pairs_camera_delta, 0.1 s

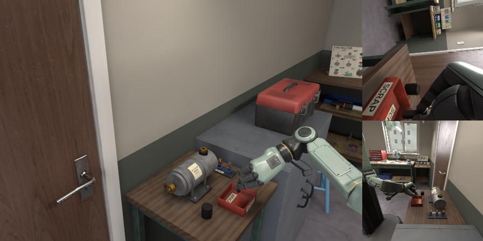R 205 218 941, -62 49 61, -59 22 -78, 0, tips 20 44 149, 21 70 151, 8 54 76, -14 51 68. Camera 673, 1 -91 -41

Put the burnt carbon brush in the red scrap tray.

position x=-1 y=+11 z=+5 rotation rx=+0.0 ry=+0.0 rz=-0.1 thumb thumb_x=+2 thumb_y=+7 thumb_z=-2 index index_x=+1 index_y=-8 index_z=-3 middle middle_x=+0 middle_y=+0 middle_z=+0 ring ring_x=+0 ring_y=+0 ring_z=+0
